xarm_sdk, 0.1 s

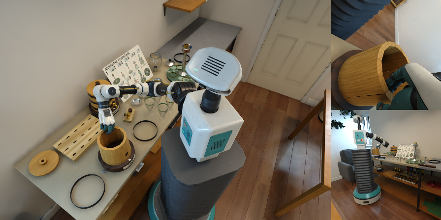R 406 -306 986, 30 3 -95, -24 97 -4, 18, tips 14 30 125, 20 63 126, 5 63 126, -10 40 66, -22 39 60. Base. Camera 326 397 1857, -24 -63 -74, -94 33 3
arm.set_servo_cartesian([405.8, -306.3, 986.1, -177.4, 17.6, -165.4])
arm.set_gripper_position(161)
arm.move_thumb(14.1, 30.1, 124.9)
arm.move_index(20.1, 63.1, 125.6)
arm.move_middle(4.5, 63.3, 125.9)
arm.move_ring(-9.7, 40.3, 66.0)
arm.move_little(-21.7, 38.9, 59.9)
base.move(0.0, 0.0, 0.0)

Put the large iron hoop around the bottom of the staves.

arm.set_servo_cartesian([405.6, -306.0, 986.3, -177.4, 17.6, -165.4])
arm.set_gripper_position(207)
arm.move_thumb(14.3, 27.3, 124.9)
arm.move_index(22.4, 64.8, 125.5)
arm.move_middle(5.5, 66.0, 125.8)
arm.move_little(-21.5, 38.9, 59.3)
base.move(-0.1, -0.1, 0.0)
